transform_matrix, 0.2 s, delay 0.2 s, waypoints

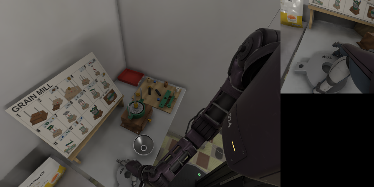R 391 74 14, 32 30 -90, 79 -60 8, 81, tips 12 -10 103, 22 116 86, 3 93 106, -13 94 101, -18 32 46. Base. Camera 262 182 742, 22 -63 -74, -96 -29 -4
matrix: 0.516 0.795 0.319 0.391 0.738 -0.602 0.304 0.074 0.434 0.079 -0.898 0.014; gripper: 0.081; thumb: 0.012 -0.010 0.103; index: 0.022 0.116 0.086; middle: 0.003 0.093 0.106; ring: -0.013 0.094 0.101; little: -0.018 0.032 0.046
base: 0.000 0.000 0.000

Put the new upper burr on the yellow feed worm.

matrix: 0.510 0.803 0.309 0.397 0.744 -0.592 0.310 0.069 0.432 0.071 -0.899 0.067; gripper: 0.080; thumb: 0.004 0.022 0.104; index: 0.021 0.116 0.087; middle: 0.003 0.075 0.108; ring: -0.010 0.076 0.105; little: -0.017 0.031 0.046
base: -0.001 0.000 0.000
